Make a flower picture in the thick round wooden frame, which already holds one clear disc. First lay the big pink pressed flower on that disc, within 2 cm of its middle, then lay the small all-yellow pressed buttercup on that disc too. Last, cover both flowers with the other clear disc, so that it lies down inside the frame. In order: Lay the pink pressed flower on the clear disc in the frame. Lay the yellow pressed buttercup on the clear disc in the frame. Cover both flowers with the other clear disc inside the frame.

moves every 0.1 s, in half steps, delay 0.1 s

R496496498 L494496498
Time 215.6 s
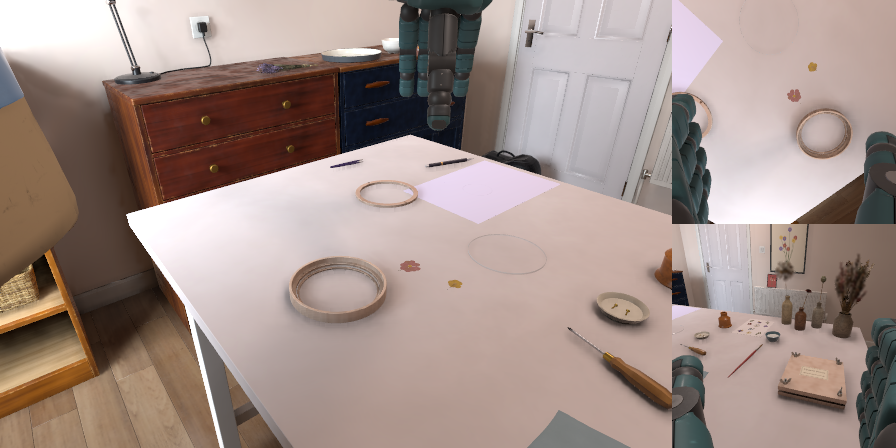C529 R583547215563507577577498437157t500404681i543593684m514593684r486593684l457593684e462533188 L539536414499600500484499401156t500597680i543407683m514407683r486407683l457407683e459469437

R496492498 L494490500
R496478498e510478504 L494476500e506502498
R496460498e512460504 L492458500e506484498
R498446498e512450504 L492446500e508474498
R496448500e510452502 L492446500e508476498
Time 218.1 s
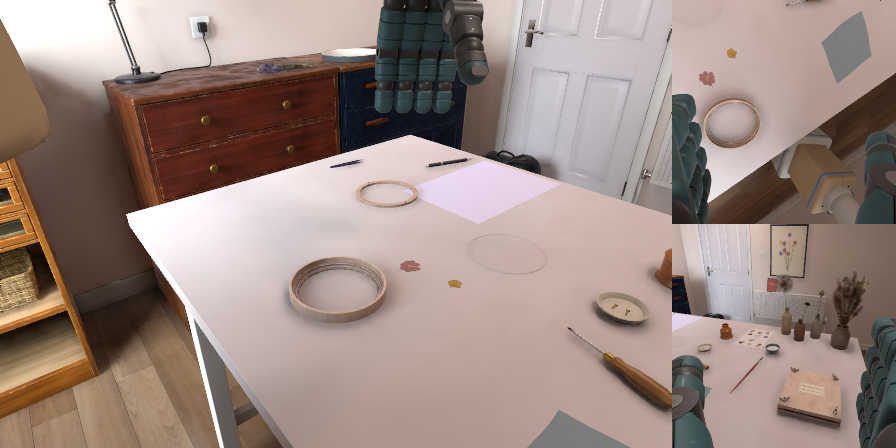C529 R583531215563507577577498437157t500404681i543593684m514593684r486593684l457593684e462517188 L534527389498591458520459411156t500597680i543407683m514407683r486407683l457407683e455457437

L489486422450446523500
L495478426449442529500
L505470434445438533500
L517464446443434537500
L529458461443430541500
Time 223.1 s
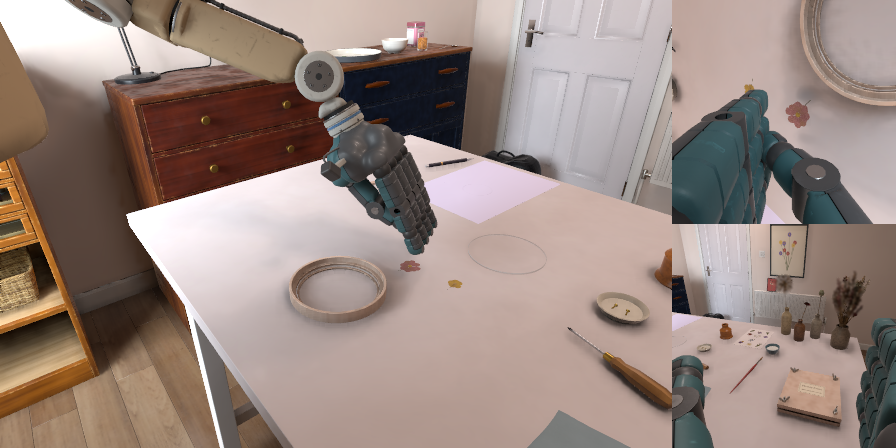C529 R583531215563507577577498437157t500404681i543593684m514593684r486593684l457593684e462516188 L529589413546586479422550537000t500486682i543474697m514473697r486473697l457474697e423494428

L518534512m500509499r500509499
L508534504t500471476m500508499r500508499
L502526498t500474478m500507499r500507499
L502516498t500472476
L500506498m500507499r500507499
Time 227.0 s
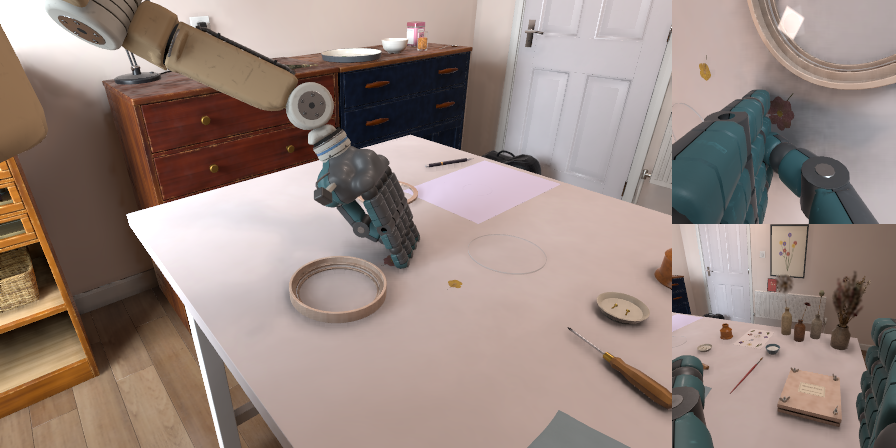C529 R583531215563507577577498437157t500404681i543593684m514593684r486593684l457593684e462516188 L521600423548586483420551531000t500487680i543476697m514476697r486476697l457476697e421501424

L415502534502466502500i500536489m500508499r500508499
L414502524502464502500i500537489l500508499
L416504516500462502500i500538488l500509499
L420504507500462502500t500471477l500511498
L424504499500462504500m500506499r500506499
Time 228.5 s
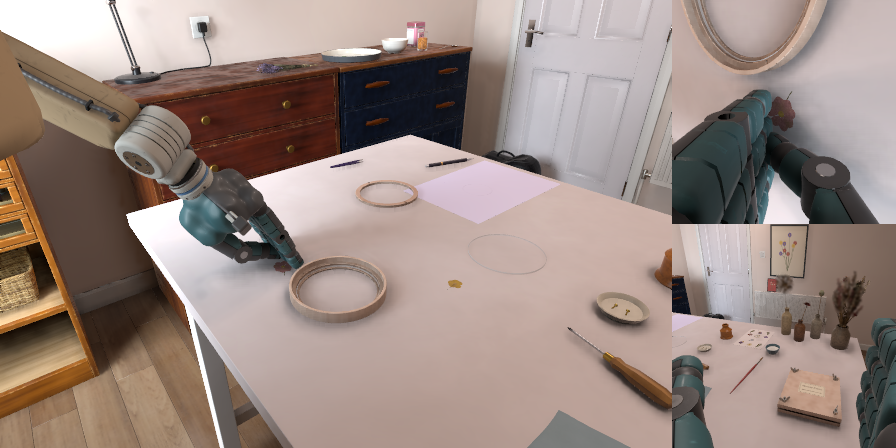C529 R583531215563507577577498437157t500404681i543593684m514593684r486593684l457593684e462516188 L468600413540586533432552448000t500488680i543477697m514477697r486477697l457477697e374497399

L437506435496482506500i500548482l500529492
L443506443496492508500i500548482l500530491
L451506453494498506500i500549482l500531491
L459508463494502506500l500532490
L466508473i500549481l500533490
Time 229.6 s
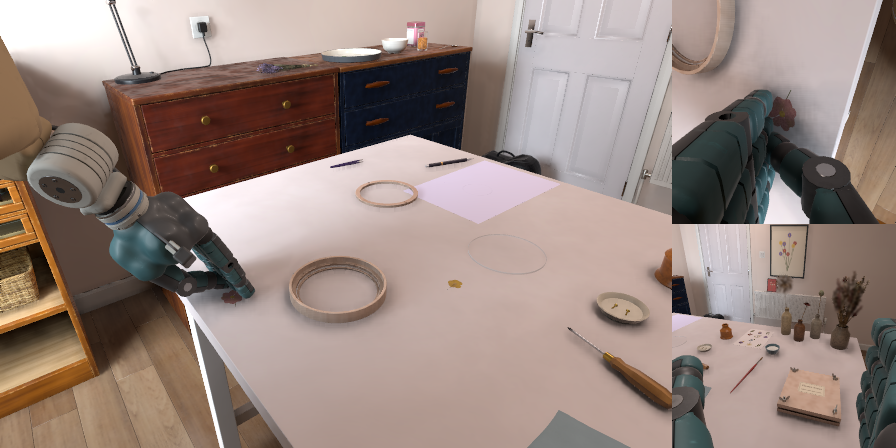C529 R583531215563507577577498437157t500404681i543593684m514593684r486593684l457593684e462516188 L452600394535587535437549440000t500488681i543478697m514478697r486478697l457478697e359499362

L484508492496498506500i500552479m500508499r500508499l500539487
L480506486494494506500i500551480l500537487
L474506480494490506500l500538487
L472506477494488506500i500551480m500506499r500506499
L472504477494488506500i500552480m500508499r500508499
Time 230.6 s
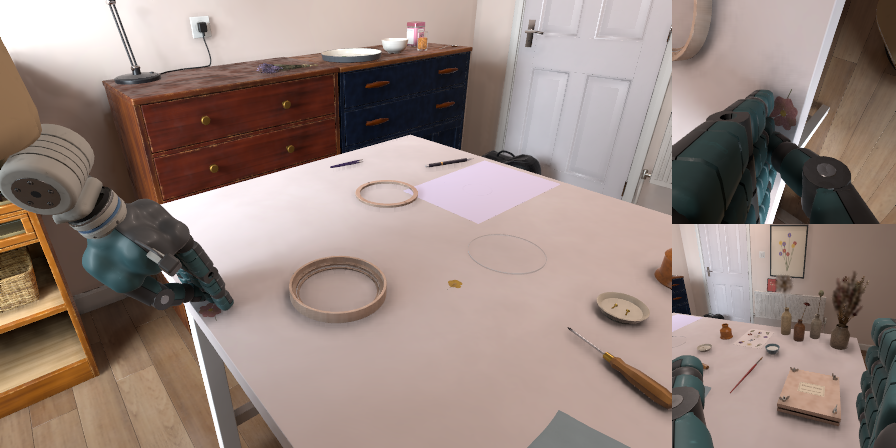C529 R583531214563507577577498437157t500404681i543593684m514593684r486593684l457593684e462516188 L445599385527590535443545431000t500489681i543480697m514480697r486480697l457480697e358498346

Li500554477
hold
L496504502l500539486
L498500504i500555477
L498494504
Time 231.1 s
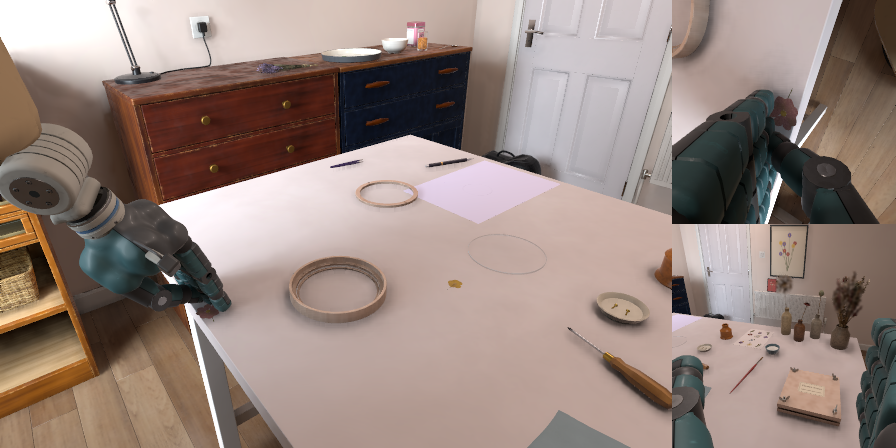C529 R583531214563507577577498437157t500404681i543593684m514593684r486593684l457593684e462516188 L444599385526590535443544430000t500489681i543480697m514480697r486480697l457480697e358498344

L502490506498500502500m500506499r500506499l500539486
L506488506496504504500i500536488l500517496
L512486504494508506500t500468476i500514497m500506499r500506499l500508498
L516484502490514508500i500508498m500507499r500507499l500506499
L520482500486520510500t500470477i500508499
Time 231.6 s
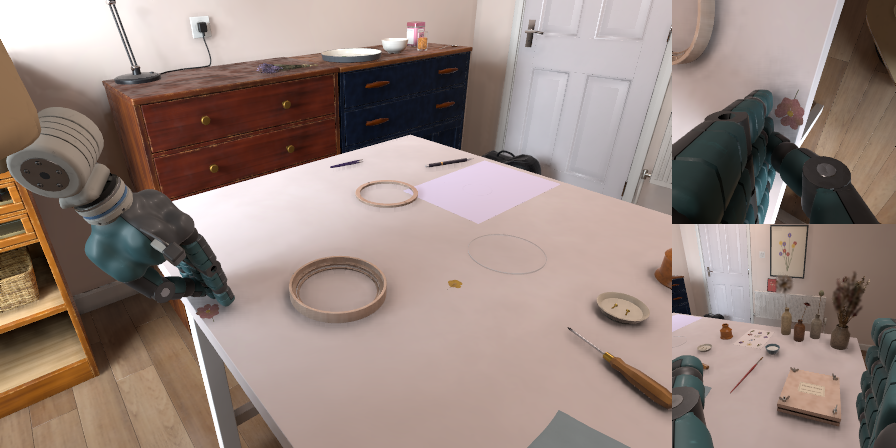C529 R583531214563507577577498437157t500404681i543593684m514593684r486593684l457593684e462516188 L446596385524592531439539431000t500488680i543478697m514478697r486478697l457478697e358499351

L522480500486522510500i500509498m500508499r500508499
L522480500488520510500t500471477i500510498l500509498
L518482500490516508500i500508499l500508499
L514488500492512506500
L506492500494506504500
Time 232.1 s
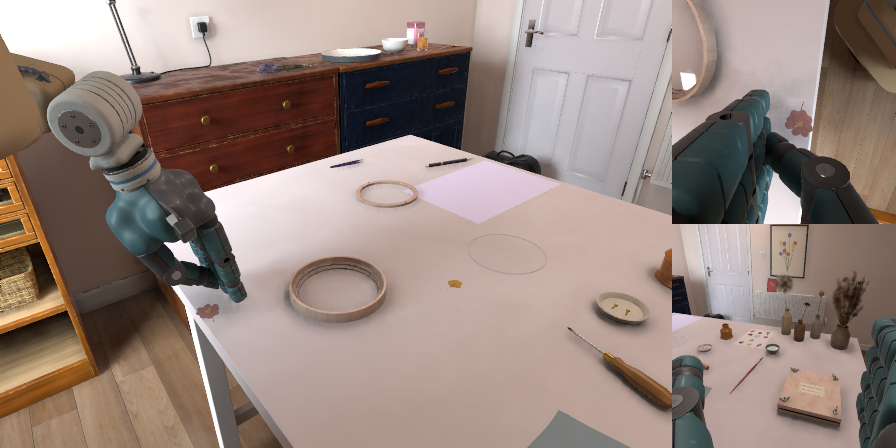C529 R583531215563507577577498437157t500404681i543593684m514593684r486593684l457593684e463516188 L452592385520596517425526439000t500487680i543475697m514475697r486475697l457475697e361498375

Li500510498l500510498
Lm500509499r500509499
hold
hold
hold
L498500502
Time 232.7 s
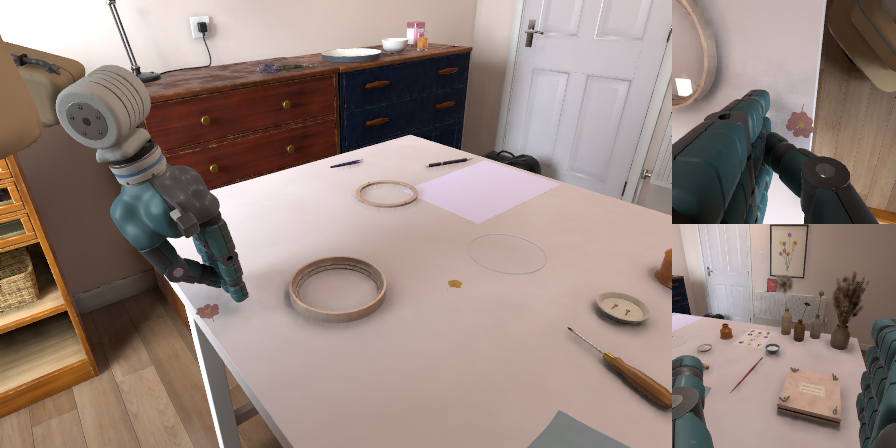C529 R583531215563507577577498437157t500404681i543593684m514593684r486593684l457593684e462516188 L453591384519597515424524440000t500487680i543475697m514475697r486475697l457476697e363498381

L498502504
Lm500508499r500508499
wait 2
Lt500478482m500509499r500509499
Lt500489489i500518491m500515494r500515494l500518491
Lt500503495i500517475m500516478r500516478l500517475
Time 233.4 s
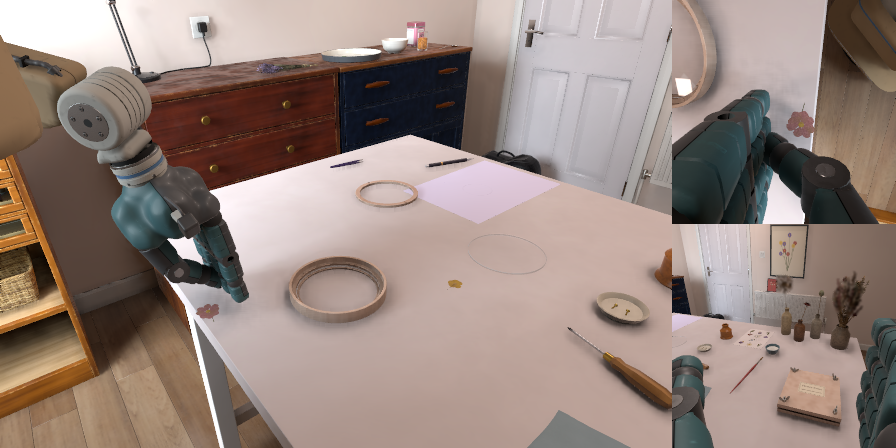C529 R583531215563507577577498437157t500404681i543593684m514593684r486593684l457593684e462516188 L453591385519597515424524440000t500487679i543476697m514476697r486476697l457476697e363498381

Lt500508494i500518455m500510460r500510460l500518455
Lt500513497i500511453m500505457r500505457l500511453
Lt500515502i500511468m500505471r500505471l500511468
Lt500524513i500515474m500510478r500510478l500515475
Lm500510484r500510484
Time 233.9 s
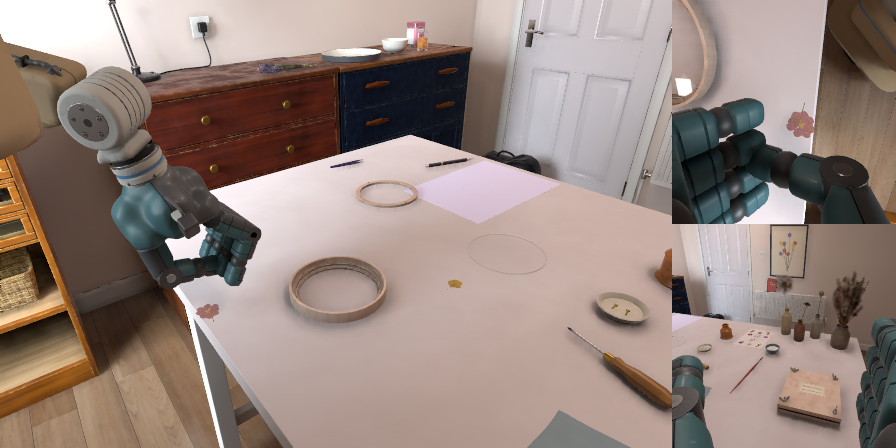C529 R583531215563507577577498437157t500404681i543593684m514593684r486593684l457593684e462516188 L453591385519597515424524440000t500481657i543473665m514473665r486473665l457473665e363498381

Lm500508487r500508487
Lt500519511i500506503m500501506r500501506l500506503
Lt500528515i500506503m500502505r500502505l500506503
Lt500527516i500506503m500503505r500503505l500506503
Lt500527515i500506503m500504504r500504504l500506503
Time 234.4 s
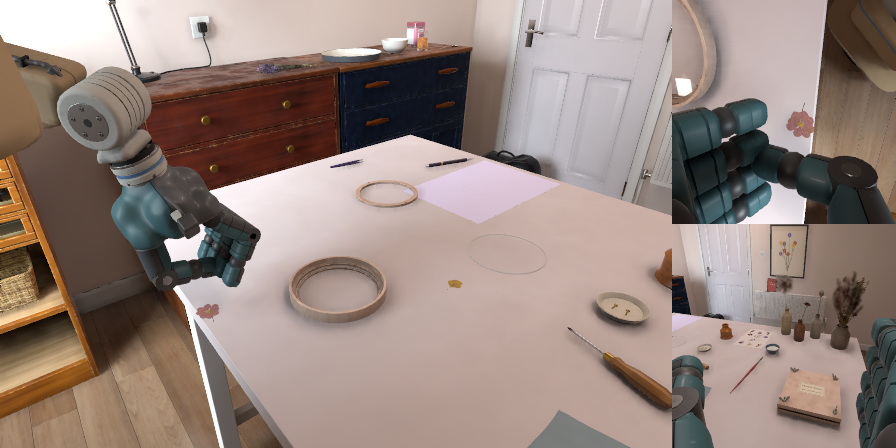C529 R583531215563507577577498437157t500404681i543593684m514593684r486593684l457593684e462516188 L453591385519597515424524440000t500490659i543475666m514475666r486475666l457475666e363498381

Lt500528513i500506503m500504504r500504504l500506503
Lt500529511i500506502m500505503r500505503l500506502
Lt500530509i500507502m500505503r500505503l500507502
Lt500530507i500507502m500506503r500506503l500507502
Lt500531504i500507502m500506502r500506502l500507502
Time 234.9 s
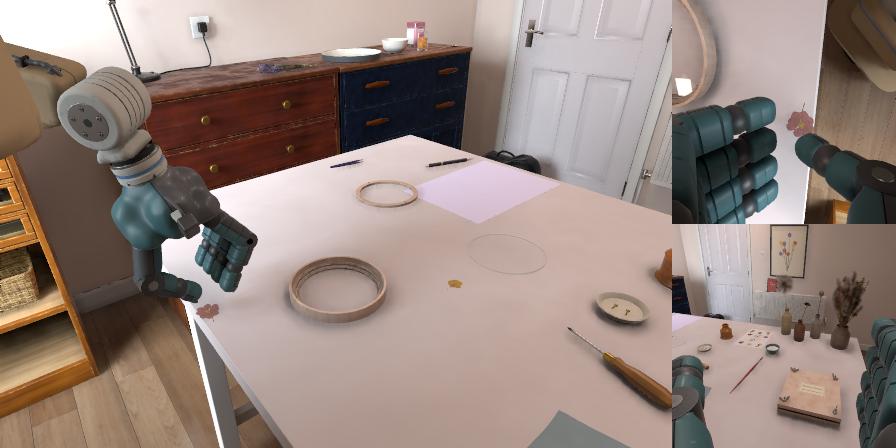C529 R583531215563507577577498437157t500404681i543593684m514593684r486593684l457593684e462516188 L453591385519597515424524440019t500529678i543483670m514483670r486483670l457483670e363498381

Lt500528501i500507502m500506502r500506502l500507502
Lt500521500i500507502m500506502r500506502l500507502
Li500507501m500507501r500507501l500507501
Li500507501m500507501r500507501l500507501
L500502500504500496500i500502500m500502500r500502500l500502500
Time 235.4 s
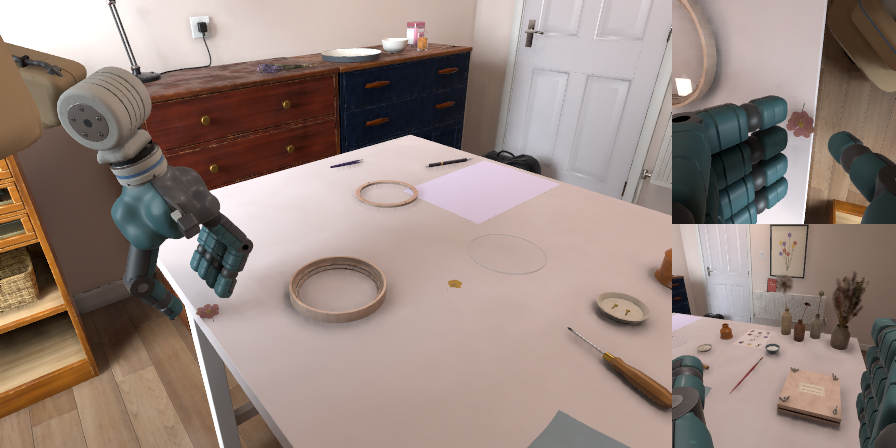C529 R583531215563507577577498437157t500404681i543593684m514593684r486593684l457593684e462516188 L453591385519597515424524440040t500559681i543493673m514493673r486493673l457493673e363498381

L500510500508500490500i500502500m500502500r500502500l500502500
L500518498512500484500i500502500m500502500r500502500l500502500
L502524498516500478500
L500522500518500478500i500502500m500502500r500502500l500502500
L500516500514500484500i500502500m500502500r500502500l500502500
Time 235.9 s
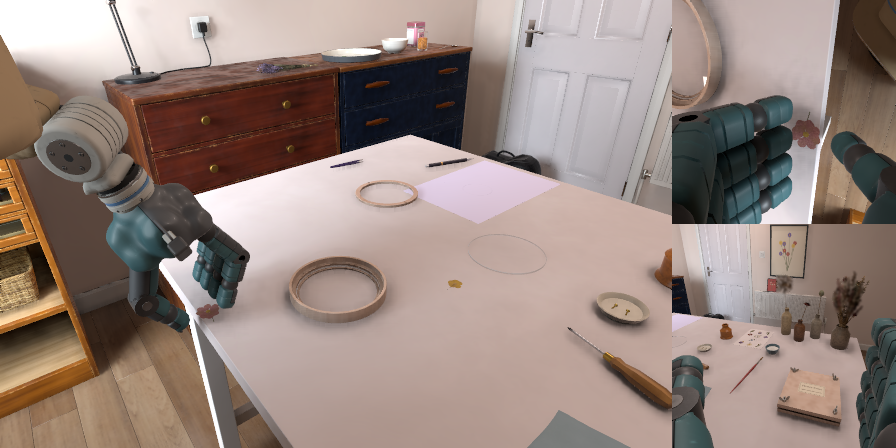C529 R583531215563507577577498437157t500404681i543593684m514593684r486593684l457593684e462516188 L454596385531592524428540443038t500561680i543497673m514497673r486497673l457497673e359500365

L500510500508500490500i500502500m500502500r500502500l500502500
Li500502500m500502500r500502500l500502500
L498500504i500502500m500502500r500502500l500502500
Li500502500m500502500r500502500l500502500
Li500502500m500502500r500502500l500502500
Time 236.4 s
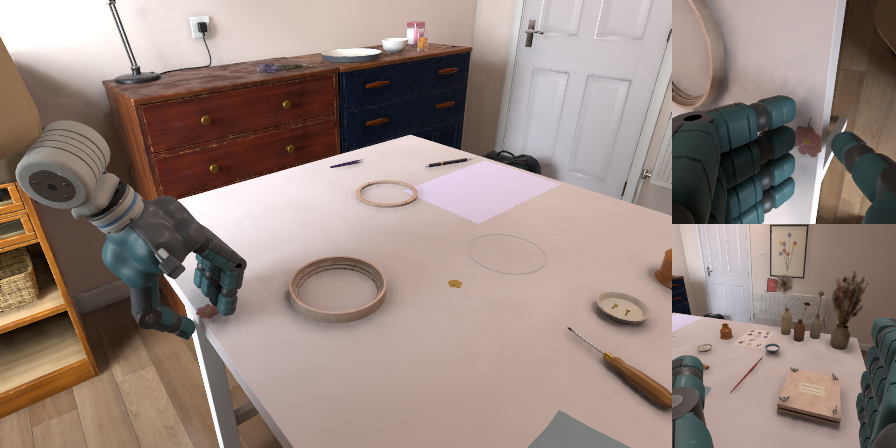C529 R583531215563507577577498437157t500404681i543593684m514593684r486593684l457593684e463516188 L454598385537588529430547446035t500561680i543500673m514500673r486500673l457500673e359500354

L500502502
L502508504i500501501m500501501r500501501l500501501
L504512506i500500501m500500501r500500501l500500501
L504512506i500499501m500499501r500499501l500499501
L502508504i500499501m500499501r500499501l500499501
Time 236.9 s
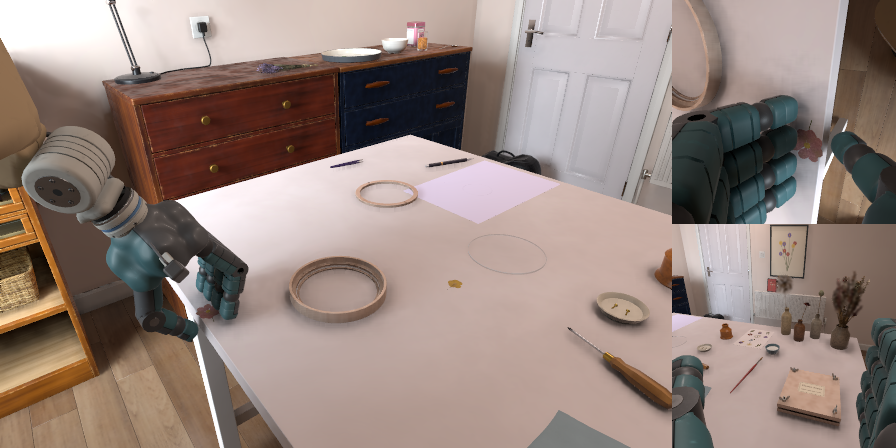C529 R583531214563507577577498437157t500404681i543593684m514593684r486593684l457593684e462516188 L455600385537588529430547446034t500561680i543501674m514501674r486501674l457501674e359501355

L500506502
L496506500i500499501m500499501r500499501l500499501
L494506500
L494506498i500499501m500499501r500499501l500499501
L492506496i500500501m500500501r500500501l500500501
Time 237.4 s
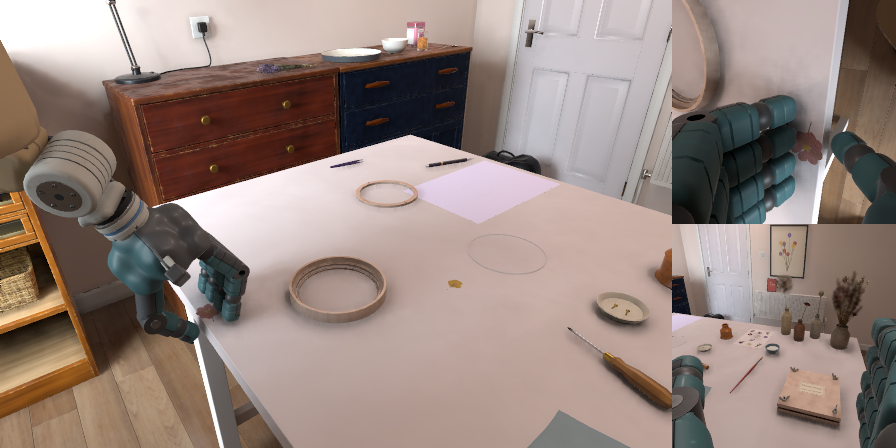C529 R583531214563507577577498437157t500404681i543593684m514593684r486593684l457593684e462516188 L455601385537588529430547446035t500561680i543500675m514500675r486500675l457500675e360502355

L490506496
L488508496i500502500m500502500r500502500l500502500
Li500502500m500502500r500502500l500502500
L490508498i500502500m500502500r500502500l500502500
Li500502500m500502500r500502500l500502500
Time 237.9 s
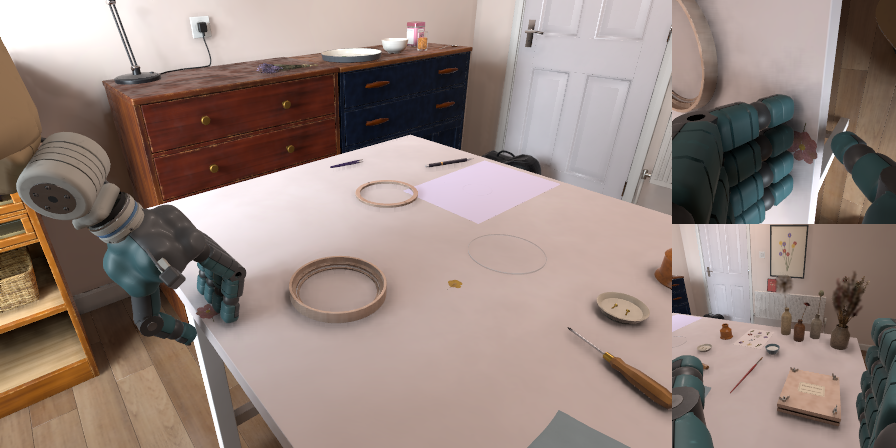C529 R583531214563507577577498437157t500404681i543593684m514593684r486593684l457593684e462516188 L454601384538588530430548447037t500561680i543498677m514498677r486498677l457498677e359501352

Li500502500m500502500r500502500l500502500
hold
L492508500
L490506500
L488506498
L486504496
L486504496i500502500
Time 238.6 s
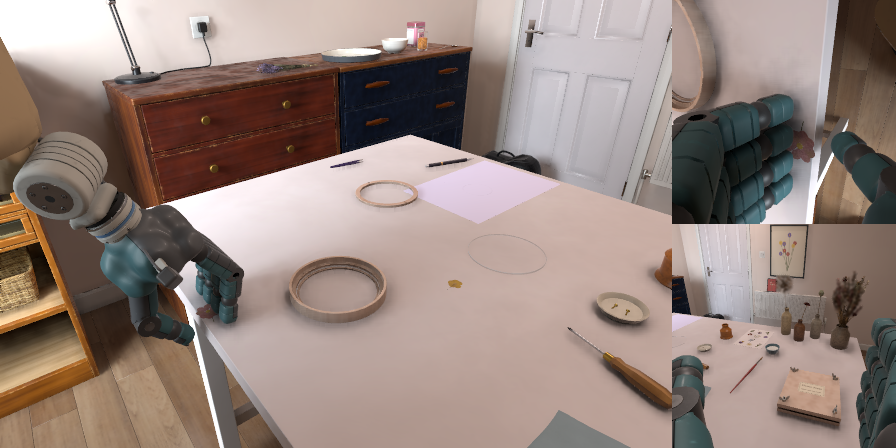C529 R583531214563507577577498437157t500404681i543593684m514593684r486593684l457593684e462516188 L453600384538588530430548447037t500561680i543498678m514498678r486498678l457498678e359501351

Lm500502500r500502500l500502500
hold
hold
R498496504 L496506502t500491500
hold
Lt500491500
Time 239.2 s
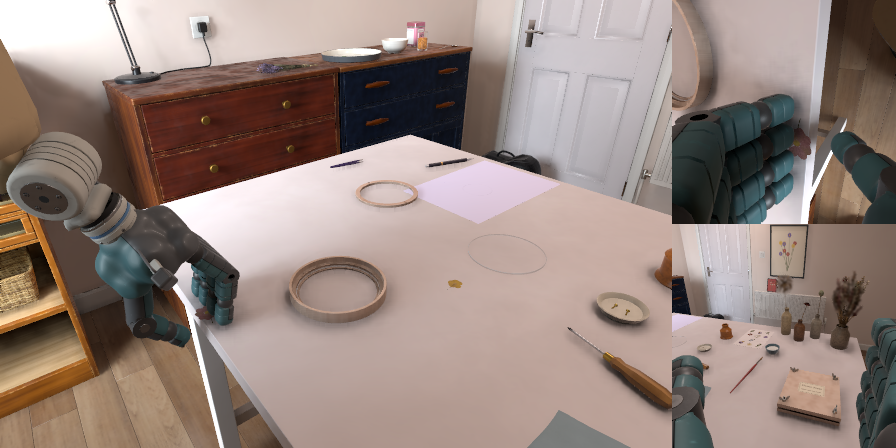C529 R583531214563507577577498437157t500404681i543593684m514593684r486593684l457593684e462516188 L452600383537588529430548446036t500560680i543499678m514499678r486499678l457499678e358500349

Lt500491500m500501500
Lt500492500
Lt500492500
Lt500493500r500502500l500502500
hold
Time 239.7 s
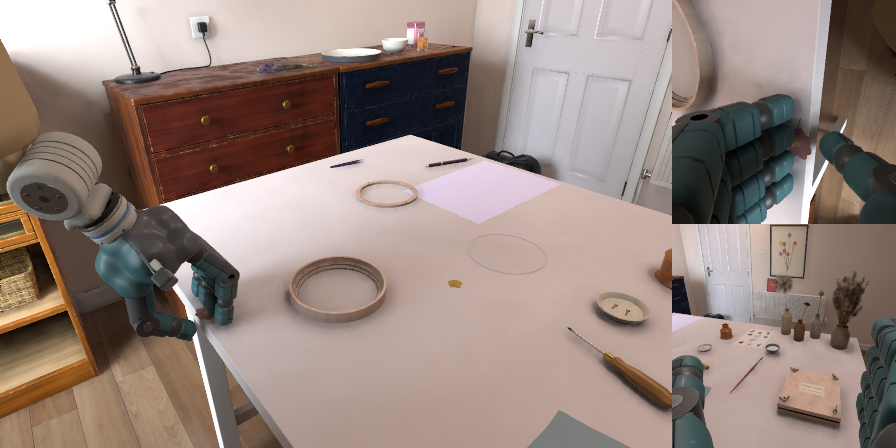C529 R583531214563507577577498437157t500404681i543593684m514593684r486593684l457593684e462516188 L452600383537588529430548446024t500548681i543499678m514499678r486499678l457499678e359500349

hold
L494506500m500501500
L492506498
L490506498i500502500
L488506498
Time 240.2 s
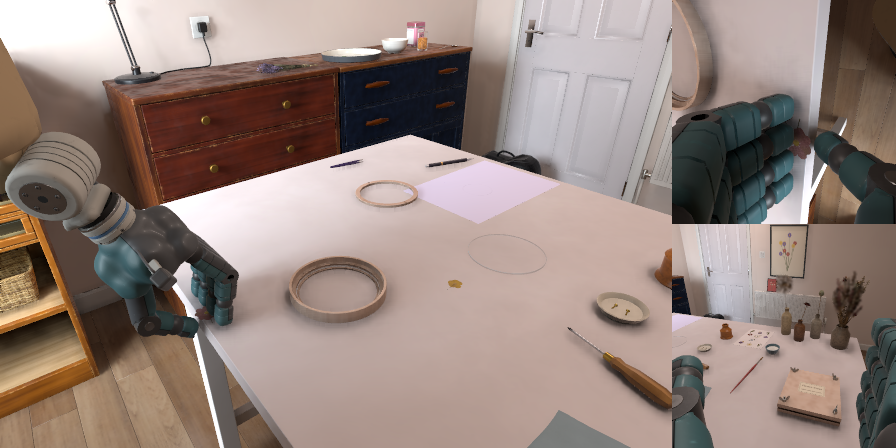C529 R583531215563507577577498437157t500404681i543593684m514593684r486593684l457593684e462516188 L452600383537588529430548447020t500544681i543498679m514498679r486498679l457498679e358500349

L490506498
Li500502500
Lm500502500
hold
Lt500495500
Lr500502500l500502500
hold
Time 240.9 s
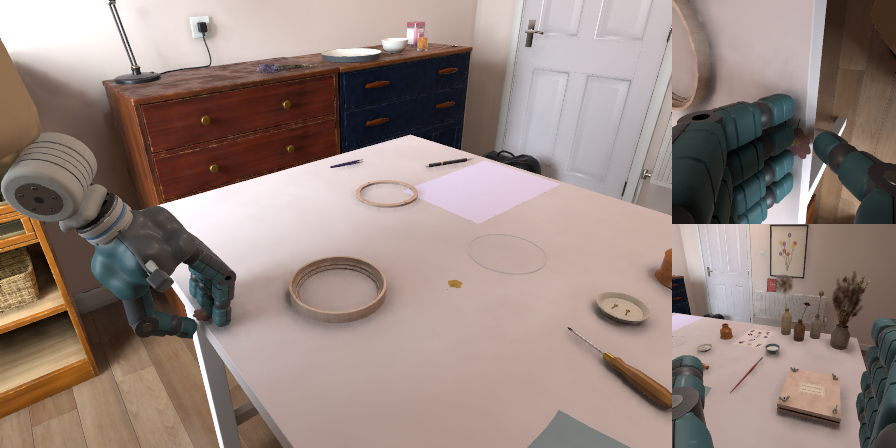C529 R583531214563507577577498437157t500404681i543593684m514593684r486593684l457593684e462516188 L452600382538588530430548447018t500542681i543499680m514499680r486499680l457499680e358499347

hold
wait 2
Lr500503499l500503499
Li500501500
hold
hold
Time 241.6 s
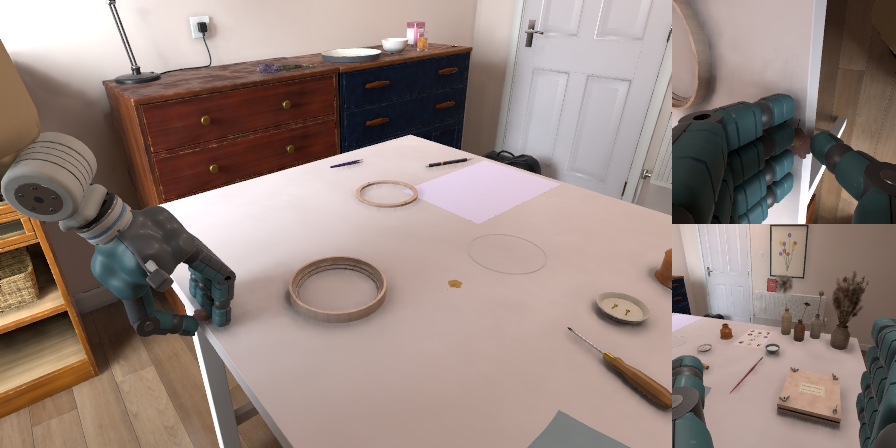C529 R583531214563507577577498437157t500404681i543593684m514593684r486593684l457593684e462516188 L451600382538588530430548447015t500540681i543499680m514499680r486499680l457499680e358499347

L492506500494498504500
L492506498490498510500
L492504498488500512500
L492504500490500512500
Li500502500m500502500
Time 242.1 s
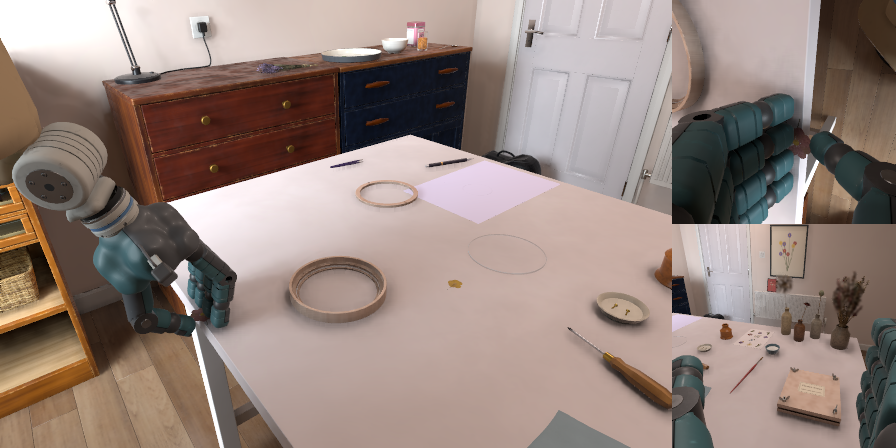C529 R583531215563507577577498437157t500404681i543593684m514593684r486593684l457593684e462516188 L451600382532591525427541445015t500540681i543499680m514499680r486499680l457499680e358500352

hold
L492506500496498502500i500501500
hold
hold
L494506500498500500500i500502500
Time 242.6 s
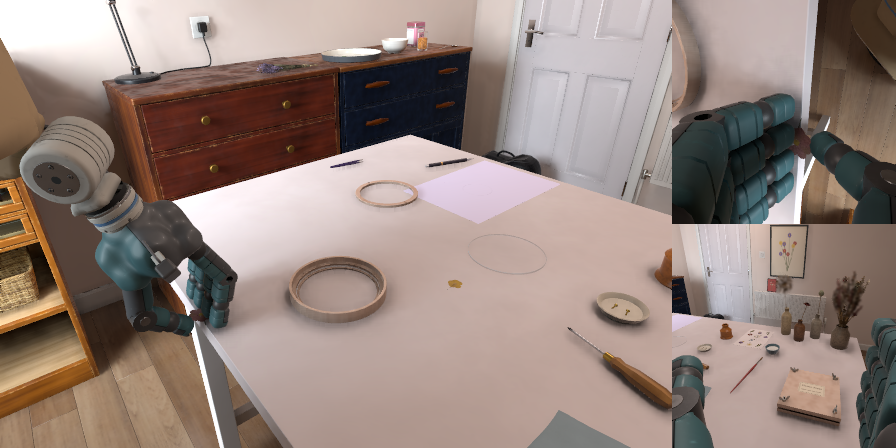C529 R583531214563507577577498437157t500404681i543593684m514593684r486593684l457593684e462516188 L451600381530592524427538444014t500540681i543499680m514499680r486499680l457499680e359500355

hold
Lt500494500
Lr500503500l500503500
Lt500494500
Lt500493499
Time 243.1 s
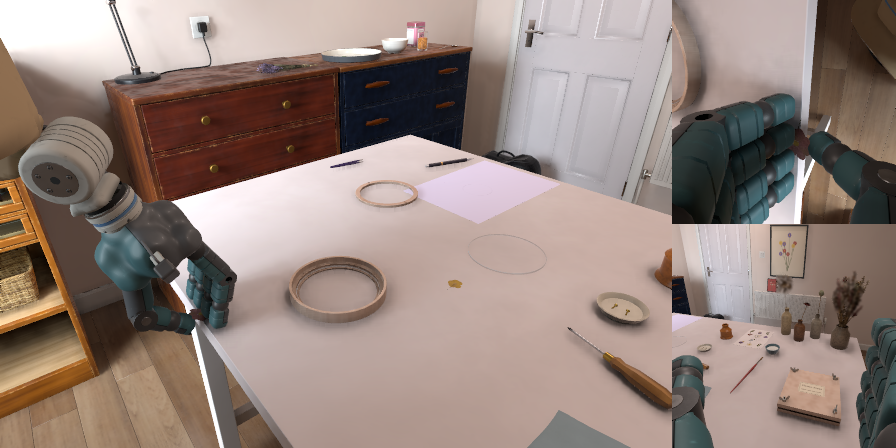C529 R583531214563507577577498437157t500404681i543593684m514593684r486593684l457593684e462516188 L451600381530592524427539444011t500536681i543500681m514500681r486500681l457500681e359500354

Lt500493499r500503499l500503499
Lt500492498
Lt500492498
Lt500492498
hold
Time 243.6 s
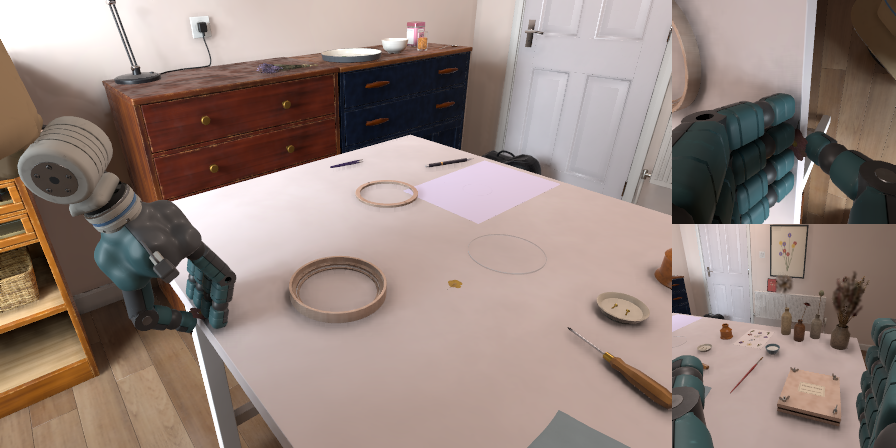C529 R583531214563507577577498437157t500404681i543593684m514593684r486593684l457593684e462516188 L451599381530592524427539444008t500533680i543499681m514499681r486499681l457499681e359500354

Lt500493499
hold
hold
L496506504492498508500
L498504504486500516500
L498504504484500518500t500498500
